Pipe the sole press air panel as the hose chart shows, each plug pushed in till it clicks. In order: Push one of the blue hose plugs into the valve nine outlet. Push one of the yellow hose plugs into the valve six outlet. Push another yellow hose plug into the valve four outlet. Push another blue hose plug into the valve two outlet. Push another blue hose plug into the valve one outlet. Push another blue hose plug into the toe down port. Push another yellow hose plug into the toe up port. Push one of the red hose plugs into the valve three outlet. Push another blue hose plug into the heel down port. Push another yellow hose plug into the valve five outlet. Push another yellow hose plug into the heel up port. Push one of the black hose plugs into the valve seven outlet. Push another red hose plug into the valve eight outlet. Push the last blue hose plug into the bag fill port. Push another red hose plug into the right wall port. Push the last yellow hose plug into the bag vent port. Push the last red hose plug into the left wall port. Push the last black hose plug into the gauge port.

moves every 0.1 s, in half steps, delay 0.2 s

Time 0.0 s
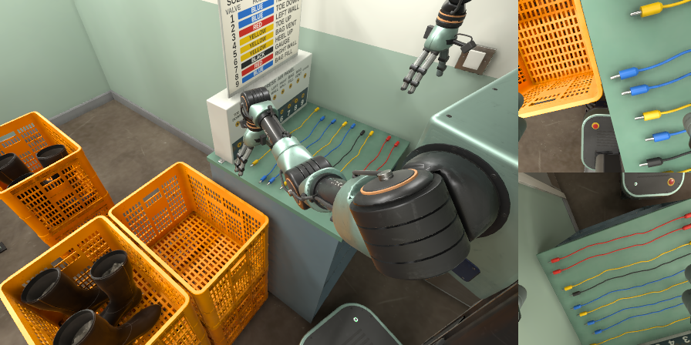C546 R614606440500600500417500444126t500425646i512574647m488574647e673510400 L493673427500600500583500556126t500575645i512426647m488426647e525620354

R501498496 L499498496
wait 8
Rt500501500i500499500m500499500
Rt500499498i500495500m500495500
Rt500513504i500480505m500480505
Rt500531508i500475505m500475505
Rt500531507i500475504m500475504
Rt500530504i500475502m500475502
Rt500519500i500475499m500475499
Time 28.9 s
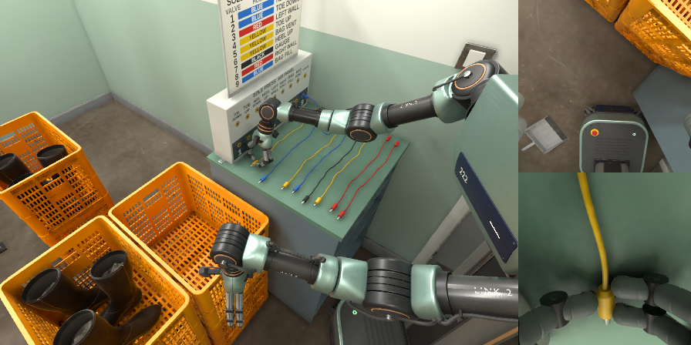C546 R491704457476596483571505429009t500487629i512512630m488513631e579641436 L481691324500600500507500600126t500575645i512426647m488426647e558638303

Rt500510494i500493496m500491495
Rt500517488i500488492m500485492
Rt500518487i500486491m500484491
R504492499t500519487i500485491m500483490
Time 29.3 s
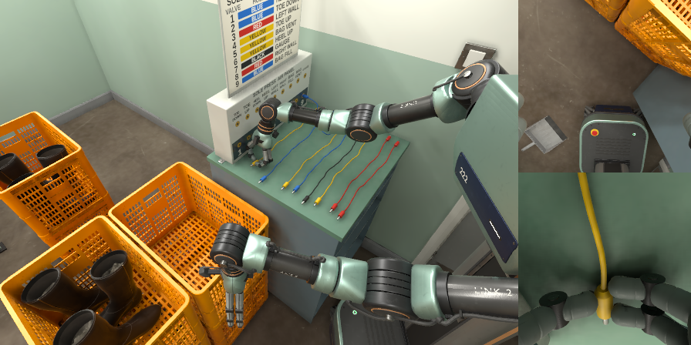C546 R491704457476596483571505429008t500487629i512511630m488512630e579641436 L481691324500600500507500600126t500575645i512426647m488426647e558638303

R504480501
R506470498t500517488i500486491m500484491
R508472493t500513491i500488493m500486493
R519470474498502499500i500489493m500487493
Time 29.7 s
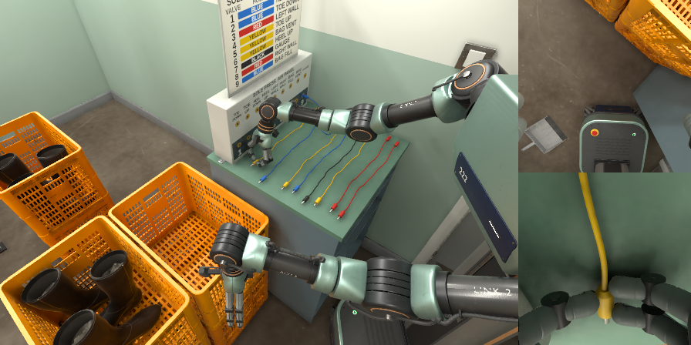C546 R492703458476596483571505429007t500488629i512511631m488512631e579641436 L481691324500600500507500600126t500575645i512426647m488426647e558638303

R537460441497504497500
R554456413496508493500
R564460398495516491500t500515490i500487492m500485491
R569464393494524487500t500516489i500486491m500484490
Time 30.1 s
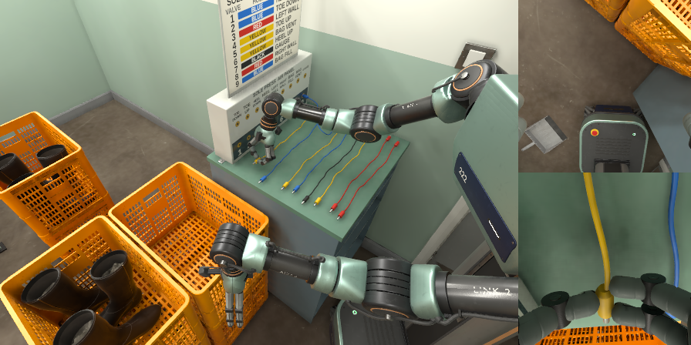C546 R495697452477596482570504428007t500488629i512511631m488512631e585645438 L481691324500600500507500600126t500575645i512426647m488426647e558638303

R574468395494530487500t500518487i500484489m500482489
R580468402496536485500
R587470412497542484500
R586472438499546484500
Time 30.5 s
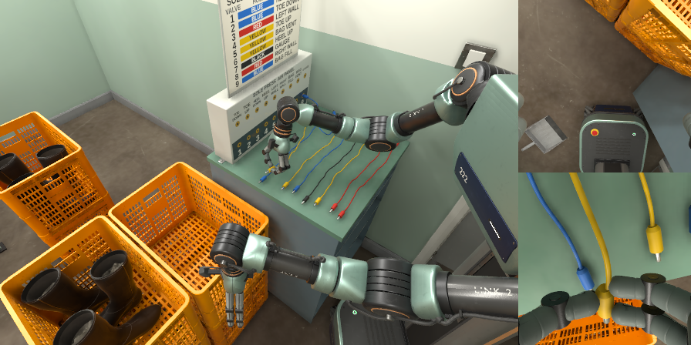C546 R509689432481597483558497419007t500488629i512511631m488512631e597653434 L481691324500600500507500600126t500575645i512426647m488426647e558638303

R579478471502548485500
R568482513505550488500
R560488555508552493500
R548492588512552497500
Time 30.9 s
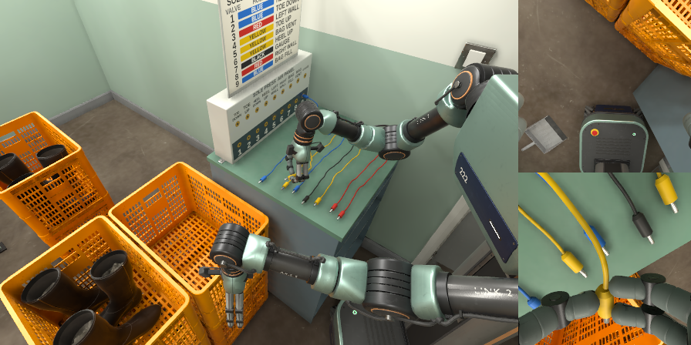C546 R526684419486598488530493405007t500488629i512511631m488512631e607658431 L481691324500600500507500600126t500575645i512426647m488426647e558638303

R537496612512550499500
R523500620511542501500
R513502625511538503500t500515490i500487491m500485491
R507502623510534505500t500512492i500489492m500487492
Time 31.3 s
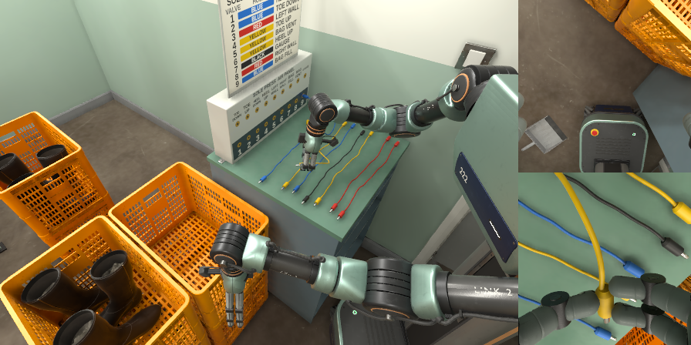C546 R535683435487599501494500400007t500488629i512511631m488512631e618646450 L481691324500600500507500600126t500575645i512426647m488426647e558638303

R502502622510532507500
R499502625509528508500
R495504626509526508500
R492504629509526508500
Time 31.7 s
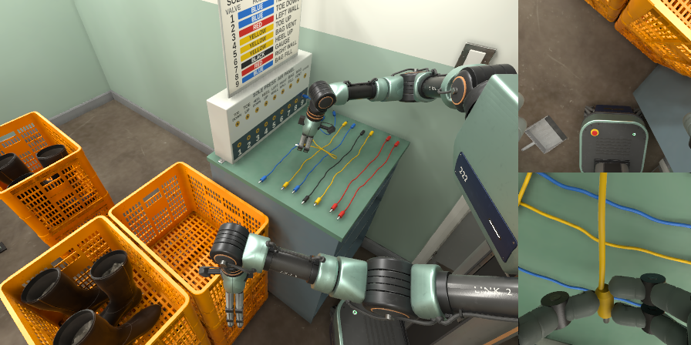C546 R537684462485598511469506405007t500487629i512511631m488512631e625625466 L481691324500600500507500600126t500575645i512426647m488426647e558638303

R488506624508526506500t500514490i500487491m500485491
R484506625508526506500t500516489i500486490m500484490
R481510620508526506500t500518487i500484489m500482488
R481510599506520505500
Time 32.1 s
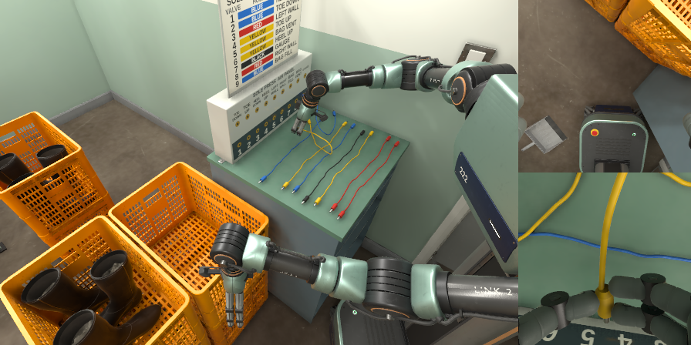C546 R535685489483597519451509413007t500487629i512511631m488512631e623619469 L481691324500600500507500600126t500575645i512426647m488426647e558638303

R485508556503510503500
R490502524
R497498505
Rt500515490i500487491m500485491
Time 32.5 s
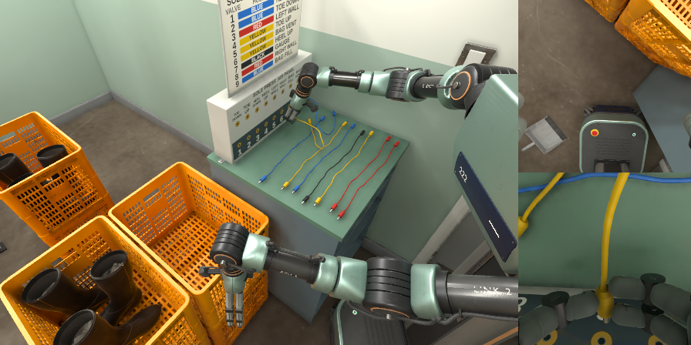C546 R531687509484596524439509421007t500487629i512511631m488512631e614627465 L481691324500600500507500600126t500575645i512426647m488426647e558638303

Rt500512492i500489492m500487492
hold
hold
hold
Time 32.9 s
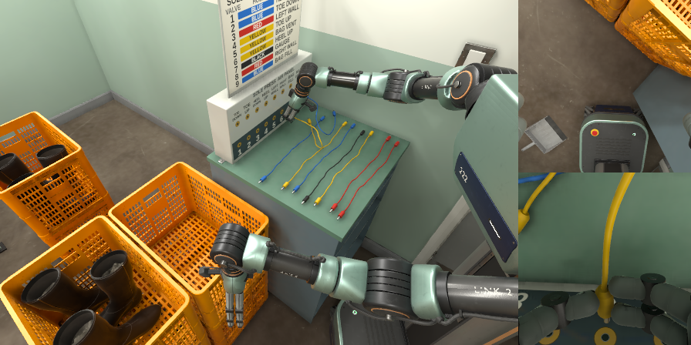C546 R530687510483595525439510421007t500487629i512511631m488512631e613627464 L481691324500600500507500600126t500575645i512426647m488426647e558638303

R503498495
hold
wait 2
R498492501502502501500
R493486506503504503500
